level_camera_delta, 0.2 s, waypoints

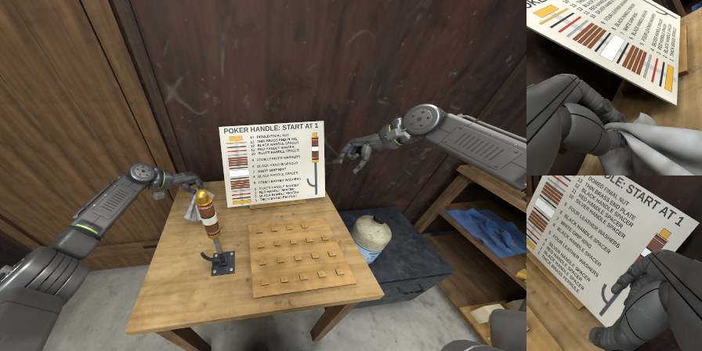R 266 317 449, -30 94 -16, -45 0 89, 28, tips 13 11 105, 12 68 105, 5 36 62, -8 34 55, -18 33 50. L -246 470 488, 30 94 13, -70 31 -64, 0, tips 11 -33 105, 21 -40 105, 6 -42 106, -9 -36 47, -18 -35 43. Base. Camera 563, 0 62 78, 100 0 0

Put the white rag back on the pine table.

R500500500500500500501i500500500m500500501r500500500l500500500 L499540500500500500500t506463478i494516492m497517489r500500500l501501501 B500500500
